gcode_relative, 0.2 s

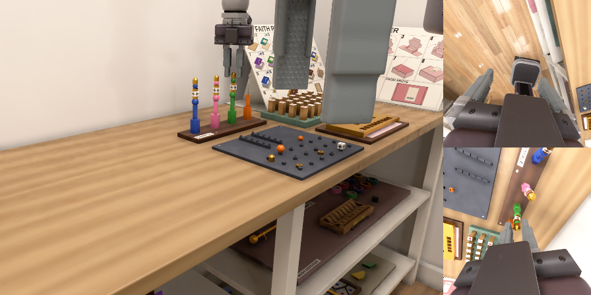R 382 -584 144, -1 1 -100, 93 -36 -1, 22. L 470 197 254, 0 0 -100, 0 -100 0, 94. Base. Camera 576 457 303, -15 -93 -33, -99 15 3

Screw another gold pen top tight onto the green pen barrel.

T1 G91 G1 X0.1 Y0.3 Z-0.1 A0.4 B-0.4 C23.7 S21.7
